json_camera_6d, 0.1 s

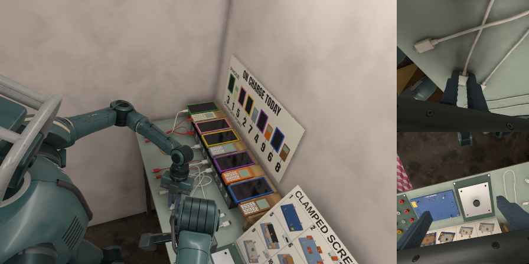R -19 294 567, -9 74 67, -33 -66 68, 110. L -92 268 964, -18 90 39, 95 26 -16, 15. Base. Camera 866, 9 -74 -67
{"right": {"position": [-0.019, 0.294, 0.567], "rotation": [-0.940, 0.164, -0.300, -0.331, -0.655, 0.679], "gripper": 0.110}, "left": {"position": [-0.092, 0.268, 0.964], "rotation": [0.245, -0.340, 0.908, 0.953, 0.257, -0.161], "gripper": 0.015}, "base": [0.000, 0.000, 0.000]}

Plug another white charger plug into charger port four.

{"right": {"position": [-0.019, 0.294, 0.567], "rotation": [-0.940, 0.164, -0.300, -0.331, -0.655, 0.679], "gripper": 0.110}, "left": {"position": [-0.092, 0.266, 0.962], "rotation": [0.237, -0.342, 0.909, 0.955, 0.251, -0.155], "gripper": 0.007}, "base": [0.000, 0.000, 0.000]}
